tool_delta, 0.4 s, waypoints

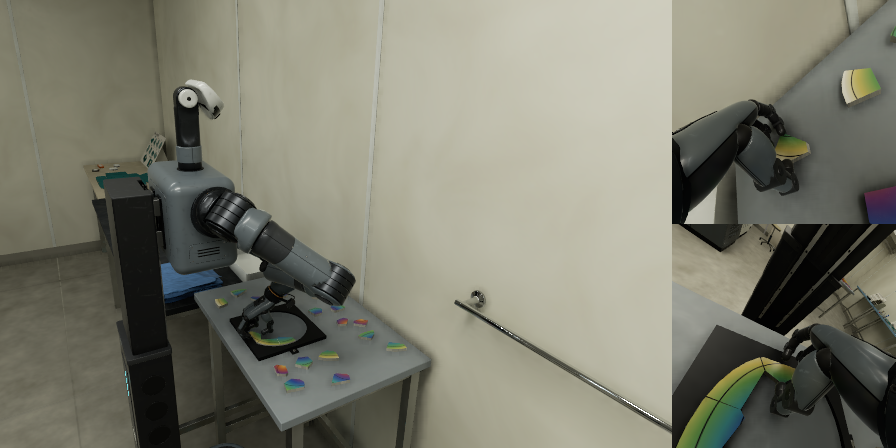R -226 840 1226, -1 100 2, -96 0 -27, 20, tips 17 21 108, 26 70 109, 6 44 65, -13 42 58. L -114 849 1633, 0 100 0, -89 0 -46, 23, tips 17 -19 108, 26 -72 109, 6 -44 74, -13 -41 66. Base. Camera 854, 1 34 94, 100 -4 0

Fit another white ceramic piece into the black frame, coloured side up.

R516494481500500489509t501494500i501506499m500500509r500499507 L500500500500500500485t501496499i500504499m500500498r500500498 B500500500
